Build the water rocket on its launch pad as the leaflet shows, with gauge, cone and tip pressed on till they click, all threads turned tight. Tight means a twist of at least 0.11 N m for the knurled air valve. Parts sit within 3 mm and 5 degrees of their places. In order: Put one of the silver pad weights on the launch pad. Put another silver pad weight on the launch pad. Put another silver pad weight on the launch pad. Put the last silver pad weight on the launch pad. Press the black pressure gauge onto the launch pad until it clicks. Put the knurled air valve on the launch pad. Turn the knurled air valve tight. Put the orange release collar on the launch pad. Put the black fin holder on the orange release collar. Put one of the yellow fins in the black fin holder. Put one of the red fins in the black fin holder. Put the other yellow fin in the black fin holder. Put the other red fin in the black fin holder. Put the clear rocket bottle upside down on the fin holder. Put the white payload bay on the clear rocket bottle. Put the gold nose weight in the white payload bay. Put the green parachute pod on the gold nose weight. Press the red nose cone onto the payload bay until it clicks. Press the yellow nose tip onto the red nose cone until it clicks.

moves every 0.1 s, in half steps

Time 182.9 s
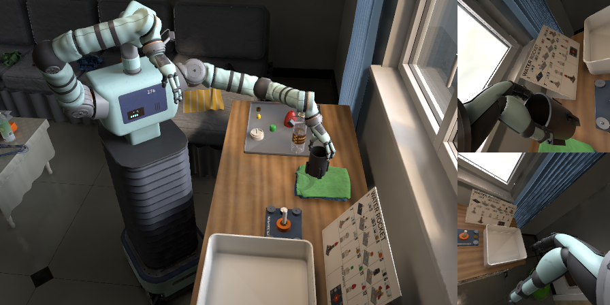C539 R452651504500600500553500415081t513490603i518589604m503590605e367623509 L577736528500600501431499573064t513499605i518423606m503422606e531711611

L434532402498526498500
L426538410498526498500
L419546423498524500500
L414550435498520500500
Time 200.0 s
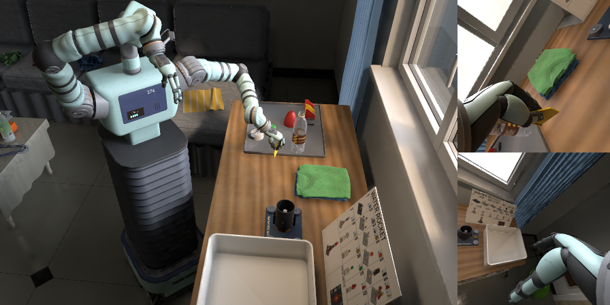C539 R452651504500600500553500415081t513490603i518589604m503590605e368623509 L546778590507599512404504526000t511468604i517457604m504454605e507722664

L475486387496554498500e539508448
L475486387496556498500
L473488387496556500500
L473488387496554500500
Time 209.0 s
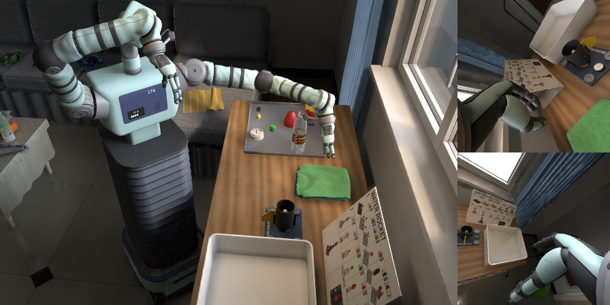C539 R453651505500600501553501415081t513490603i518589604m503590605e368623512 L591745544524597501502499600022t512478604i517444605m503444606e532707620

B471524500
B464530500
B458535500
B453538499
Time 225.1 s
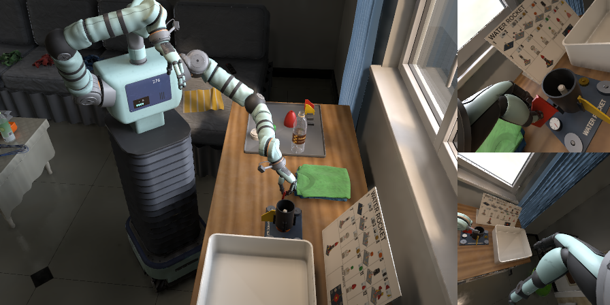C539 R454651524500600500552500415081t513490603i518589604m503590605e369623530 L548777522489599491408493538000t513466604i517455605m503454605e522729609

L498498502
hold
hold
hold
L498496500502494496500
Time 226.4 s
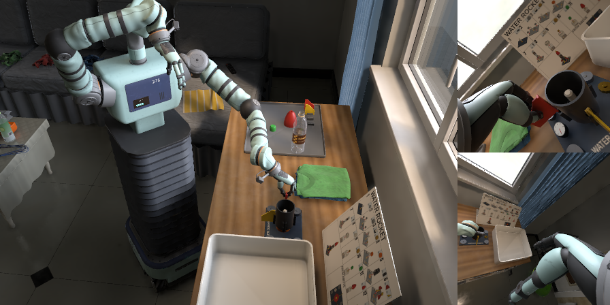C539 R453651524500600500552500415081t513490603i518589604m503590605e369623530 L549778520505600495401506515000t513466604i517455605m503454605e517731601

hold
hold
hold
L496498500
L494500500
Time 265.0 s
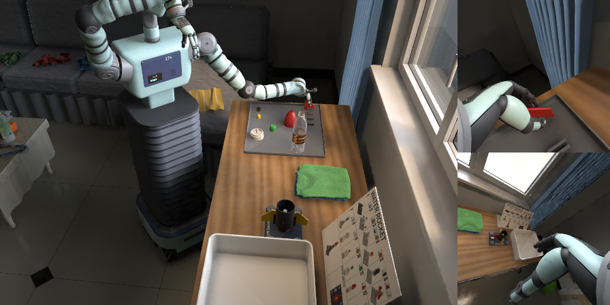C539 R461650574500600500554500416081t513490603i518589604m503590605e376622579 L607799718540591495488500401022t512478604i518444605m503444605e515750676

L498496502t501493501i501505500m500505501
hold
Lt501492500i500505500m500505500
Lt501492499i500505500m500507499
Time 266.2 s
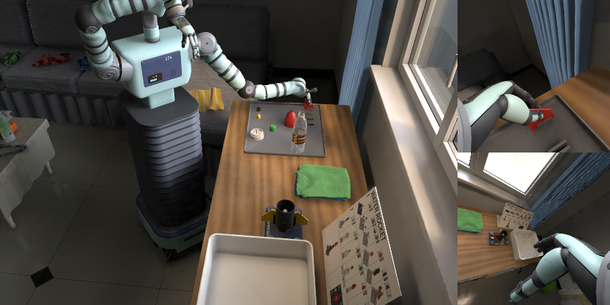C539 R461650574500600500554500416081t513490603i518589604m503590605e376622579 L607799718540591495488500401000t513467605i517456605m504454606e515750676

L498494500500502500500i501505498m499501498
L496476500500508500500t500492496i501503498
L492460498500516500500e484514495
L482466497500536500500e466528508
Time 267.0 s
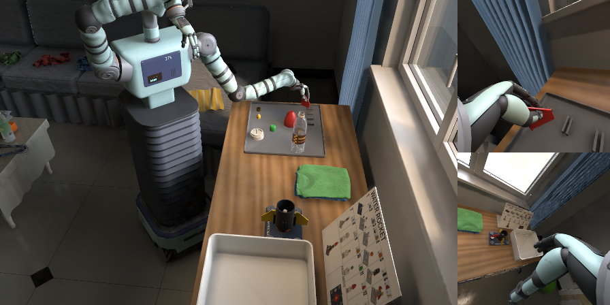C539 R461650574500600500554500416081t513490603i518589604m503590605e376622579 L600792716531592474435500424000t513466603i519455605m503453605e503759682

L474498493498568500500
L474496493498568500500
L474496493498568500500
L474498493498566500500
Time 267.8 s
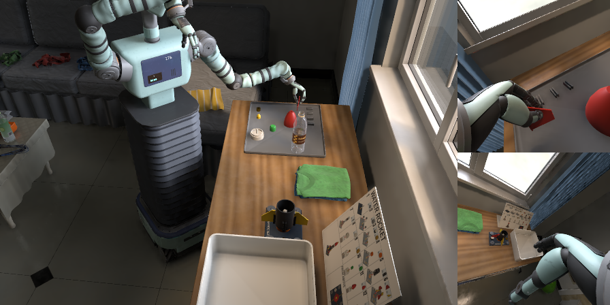C539 R461650574500600500554500416081t513490603i518589604m503590605e376622579 L589793711494592460401500514000t513466603i519455605m503453605e500756709

L480504495498552500500
L484506497498536500500
L490510499498522500500
L494514498
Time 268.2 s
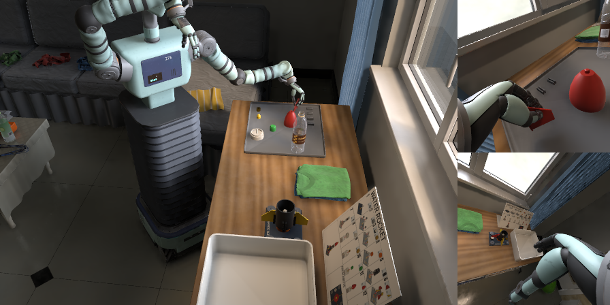C539 R461650574500600500554500416081t513490603i518589604m503590605e376622579 L586796711485591462407500537000t513466603i519455605m503453605e504752713

L496512498
L498510500
L498506502
L498502502
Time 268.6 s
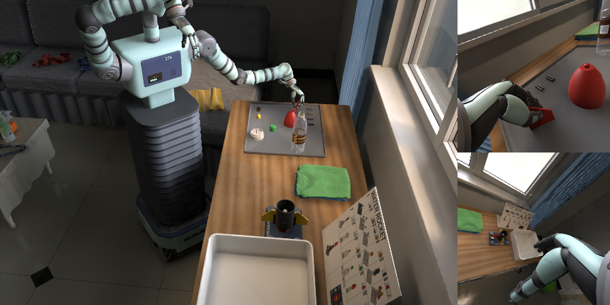C539 R461650574500600500554500416081t513490603i518589604m503590605e376622579 L586799711485591462407500537000t513466603i519455605m503453605e505752712

L498500500504500500500
L496498498516500495500
L494496496525500489500
L496496496531500486500t499499501i499502500m501502501e471526482
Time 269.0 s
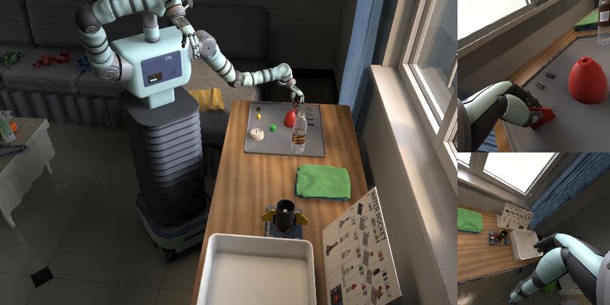C539 R461650574500600500554500416081t513490603i518589604m503590605e376622579 L586799711490596475407500537000t513466603i519455605m503453605e502754711

L496496496533500486500i498504499m502504500
L496496496533500486500i498506498m502505500
L498496496531500488500t500496500i498507497m501506499
L498498496531500488500t501493498m500505498
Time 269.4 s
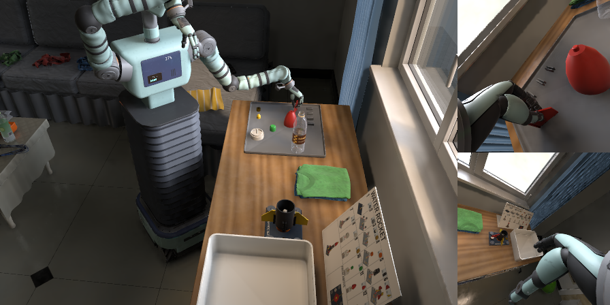C539 R461650574500600500554500416081t513490603i518589604m503590605e377622579 L586799711499600499407500537000t511469606i516457604m505456606e495759708

L496498496531502488500t502490496i500504498
L496498498520502491500
hold
hold
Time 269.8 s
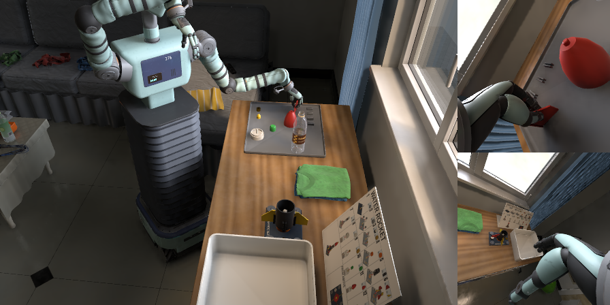C539 R461650574500600500554500416081t513490603i518589604m503590605e377622579 L586799711505599511408500538000t512468605i516457604m504456606e492761706

hold
hold
L502474498
L512450493
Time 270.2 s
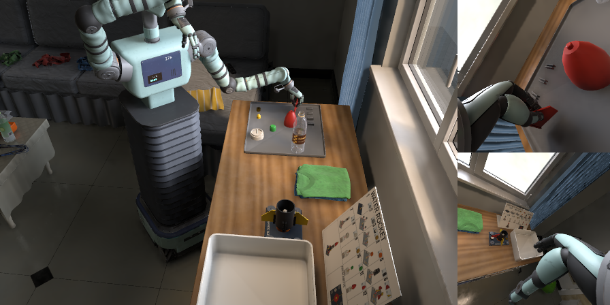C539 R461650574500600500554500416081t513490603i518589604m503590605e377622579 L587796710505599511408500538000t512468605i516457604m504456606e492761707

L531430480500498500500e541484486
L548418465e561476475
L549418449500498500500
L542424436500496500500
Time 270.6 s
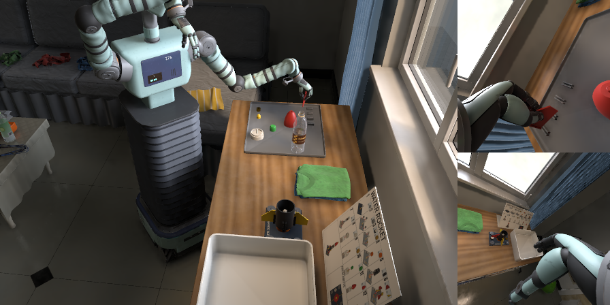C539 R461650574500600500554500416081t513490603i518589604m503590605e377622579 L597779701504599511407500537000t512468605i516457604m504456605e503756702

L534430422
L523438413500496500500
L515446407500494500500
L509452401498494498500
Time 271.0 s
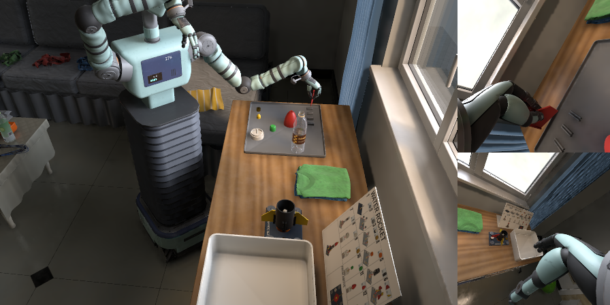C539 R461650574500600500554500416081t513490603i518589604m503590605e376622579 L602767681503599511406500533000t512468605i516457604m504456605e512752691

L502458398498494498500
L498464398500494500500
L494470396500496500500
L490474394498496500500
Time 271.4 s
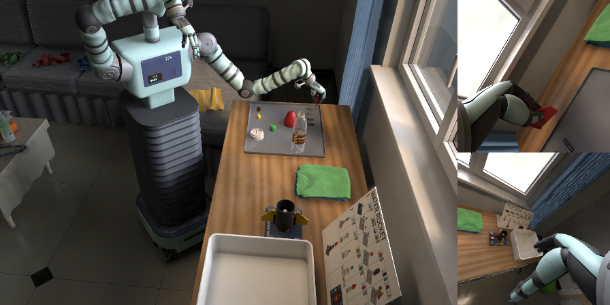C539 R461650574500600500554500416081t513490603i518589604m503590605e376622579 L602760658503599511404500529000t512468605i516457604m504456605e515750676

L484478401498494500500
L483482411500494500500
L484486427500496498500
L487492445
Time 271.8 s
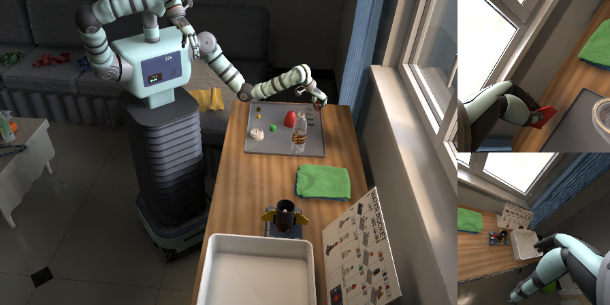C539 R461650574500600500554500416081t513490603i518589604m503590605e376622579 L599758639503599511403500525000t512468605i516457604m504456605e514747664

L490494472498498500500
L496494492
L498496500500500500500
hold
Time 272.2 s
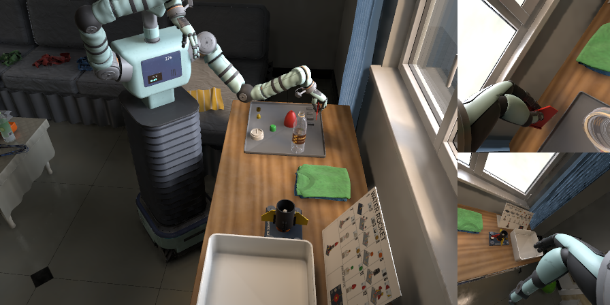C539 R461650574500600500554500416081t513490603i518589604m503590605e376622579 L599757637503599510403500524000t512468605i516457604m504456605e514747662

hold
hold
B502499500
B507494500
B515488500
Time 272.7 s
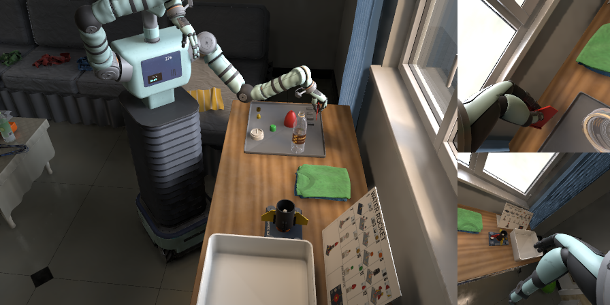C539 R461650574500600500554500416081t513490603i518589604m503590605e376622577 L599757637503599510403500524000t512468605i516457604m504456605e514747660

B523481500
B530475500
B537471500
B542467500
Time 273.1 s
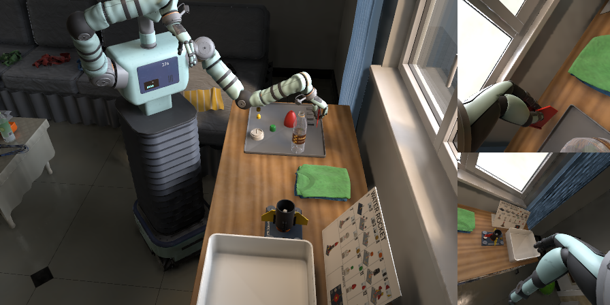C539 R459650556500600500554500416081t513490603i518589604m503590605e374623561 L596757619503599511403500524000t512468605i516457604m504456605e512747643

B546463500
B549460500
B551459499
B552459499
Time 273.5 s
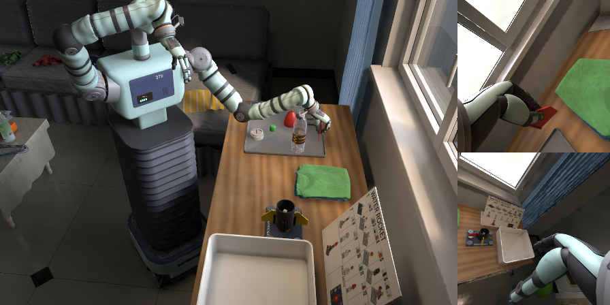C539 R456650529500600500553500416081t513490603i518589604m503590605e371622534 L594758591503599511403500524000t512468605i516457604m504456605e509747616

B551459500
B548461500
B545464500
B540468500
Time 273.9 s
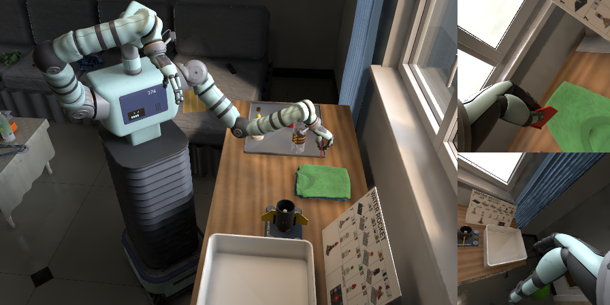C539 R453651500500600500553500415081t513490603i518589604m503590605e368622506 L590757563503599511403500524000t512468605i516457604m504456605e506747589

B535472500
B528477499
B521483499
B513490500
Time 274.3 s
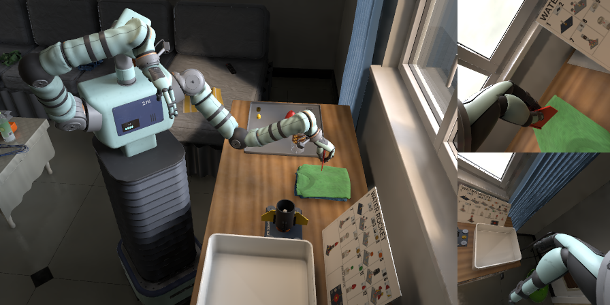C539 R451651484500600500553500415081t513490603i518589604m503590605e366622490 L588757546503599511403500525000t512468605i516457604m504456605e504747572

B505496500
hold
hold
hold
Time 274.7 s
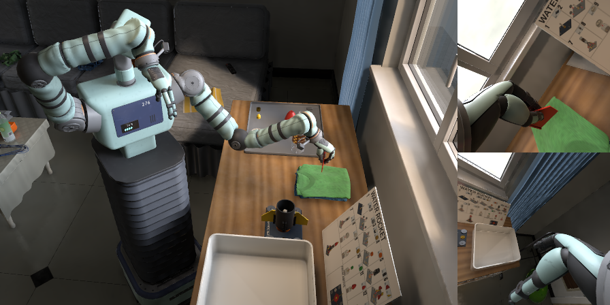C539 R451650484500600500553500415081t513490603i518589604m503590605e366622488 L588757546503599510403500525000t512468605i516457604m504456605e504747570

hold
hold
hold
hold
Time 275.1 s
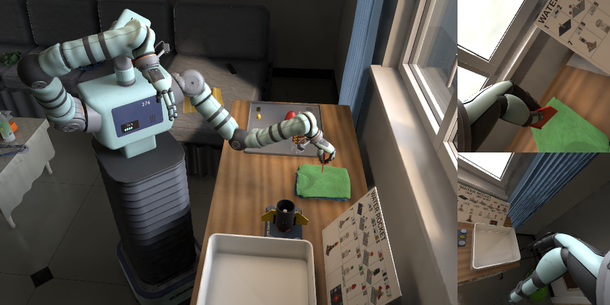C539 R451651482500600500553500415081t513490603i518589604m503590605e366622488 L588758545503599511403500525000t512468605i516457604m504456605e504747570

hold
hold
L491494477500498500500
L483494447
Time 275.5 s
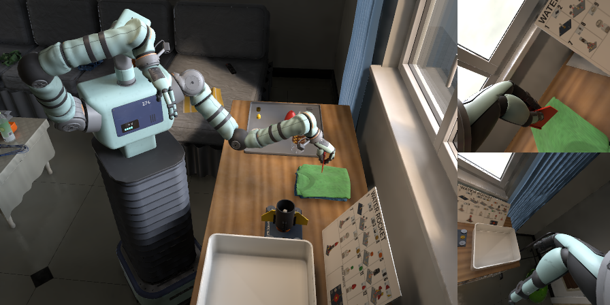C539 R451650483500600500553500415081t513490603i518589604m503590605e366622488 L588757545503599510403500524000t512468605i516457604m504456605e504746569

L475494419500496500500
L466496400500492500500
L460498394500492498500
L454502395500494498500
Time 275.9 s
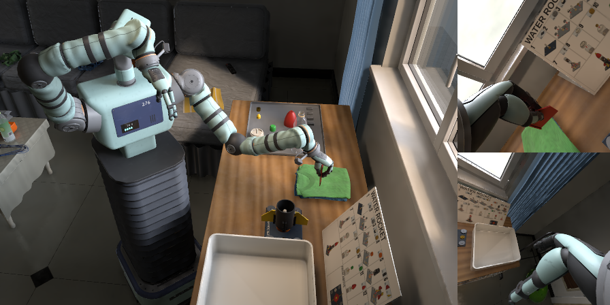C539 R451650483500600500553500415081t513490603i518589604m503590605e366622488 L581758523502599511402500519000t512468605i516456604m504456605e500744558

L450506399498494500500
L444512403498494500500
L436520408500494498500
L431526414500494498500
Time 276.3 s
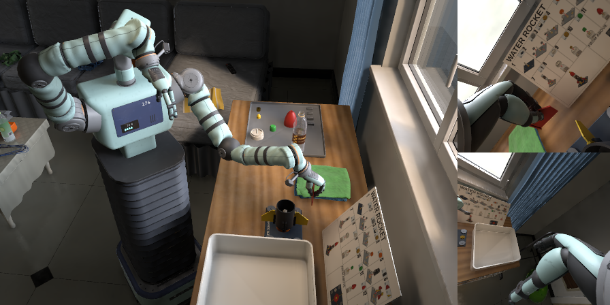C539 R451650483500600500553500415081t513490603i518589604m503590605e366622488 L569761501502599511401500515000t512468605i516456604m504456605e493741547

L424534426498494500500e462500472
L418540439498496500500e459508480
L422542463e453518491
L431542482500498500500e456526501
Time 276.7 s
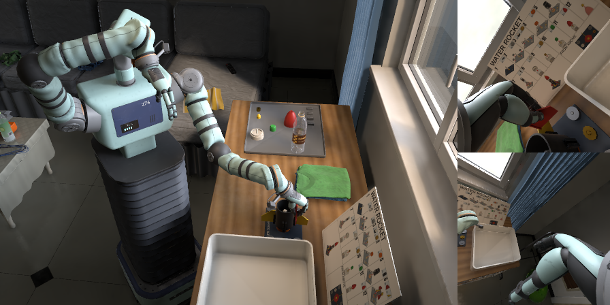C539 R451650483500600500553500415081t513490603i518589604m503590605e366622488 L552771487502599511401501511000t512468605i516456604m504456605e482743543

L450536495
L472526502
L488512503
hold
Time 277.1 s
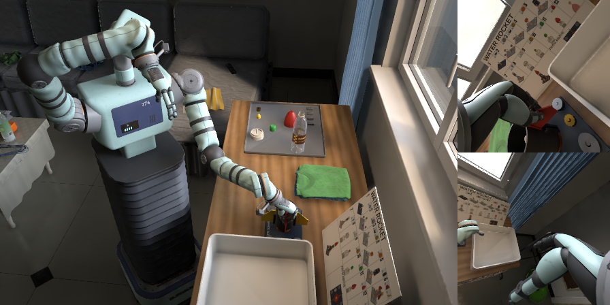C539 R451650483500600500553500415081t513490603i518589604m503590605e366622488 L545777487502599511401501511000t512468605i516456604m504456605e477747544

hold
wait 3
L500496502
hold
hold
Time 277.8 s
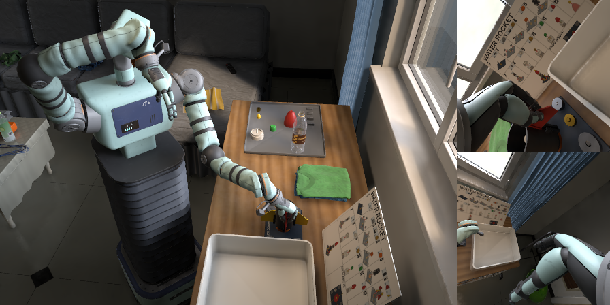C539 R451650483500600500553500415081t513490603i518589604m503590605e366622488 L545777487502599511401500511000t512468605i516456604m504456605e477747544

hold
L498496504496502500500
L498496506490504501500
L496496508486506499500
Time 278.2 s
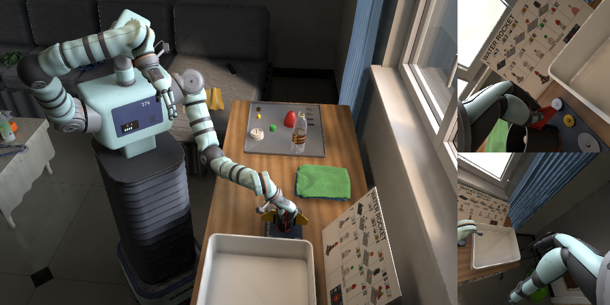C539 R451650483500600500553500415081t513490603i518589604m503590605e366622488 L545777487502600506401501513000t512468605i516456604m504456605e477748545

L497498510484508499500e500522528
L496500508488506499500e508516528
L498502504492504500500e509510519
hold
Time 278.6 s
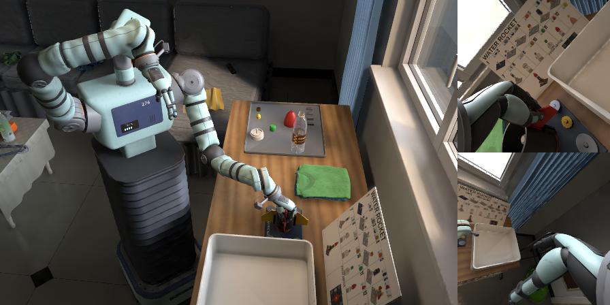C539 R451650483500600500553500415081t513490603i518589604m503590605e366622488 L545778488502600498401502517000t512468605i516456604m504456605e477752551

L498498502
hold
hold
hold
L498500500500498500500e508498504
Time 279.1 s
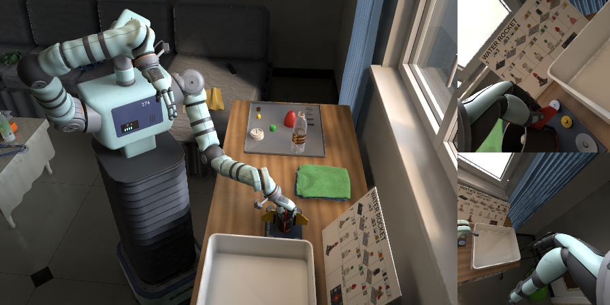C539 R451650483500600500553500415081t513490603i518589604m503590605e366622488 L545778488502600498401502517000t512468605i516456604m504456605e477752551

L498502498e512498505
L498502500e510500505
L500500502e510500507
L500500502e512500507
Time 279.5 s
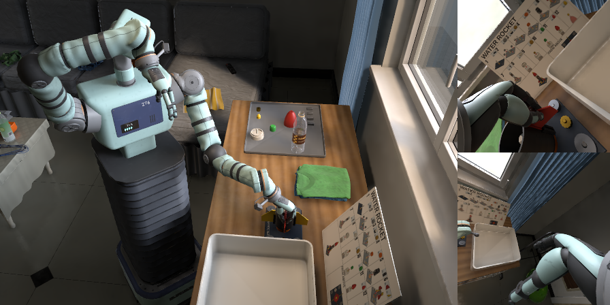C539 R451650483500600500553500415081t513490603i518589604m503590605e366622488 L545779488502600498401502516000t512468605i516456604m504456605e479753553

L500500502e512500507
L500500504e512500507
L498500502e510498507
L498500500e510498505
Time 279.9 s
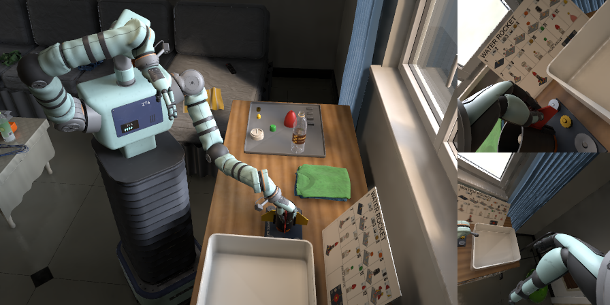C539 R451650483500600500553500415081t513490603i518589604m503590605e366622488 L545780488502600498401502516000t512468605i516456604m504456605e482753554

L498500502e510498505
L498500502e508500504
hold
hold
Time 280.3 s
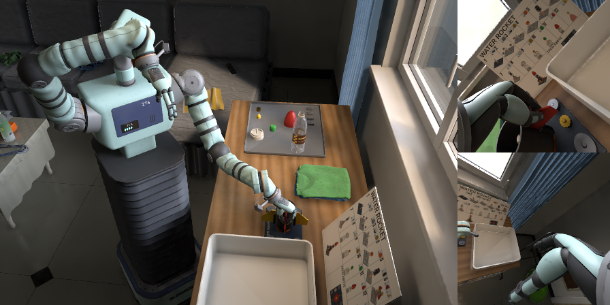C539 R451650483500600500553500415081t513490603i518589604m503590605e366622488 L545780488502600498401502516000t512468605i516456604m504456605e483753555

hold
L498502500
L498508500e510498507
L498514502500498500500e515500511
L498520502e513500511
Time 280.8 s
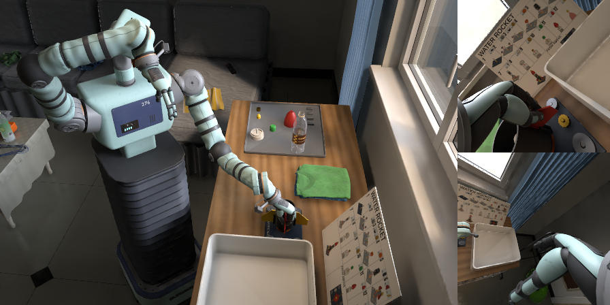C539 R451650483500600500553500415081t513490603i518589604m503590605e366622488 L545783488502600498401502515000t512468605i516456604m504456605e485753557

L498524502498500500500e511500511
L500522502e511498511
L498518500e512498507
L498516502e512498507
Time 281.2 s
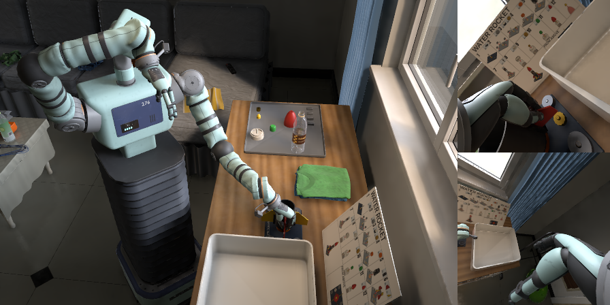C539 R451650483500600500553500415081t513490603i518589604m503590605e366622488 L545788488502600497401502515000t512468605i516456604m504456605e487753559

L498510502e512498505
L498506500e510496503
Le508498502
hold
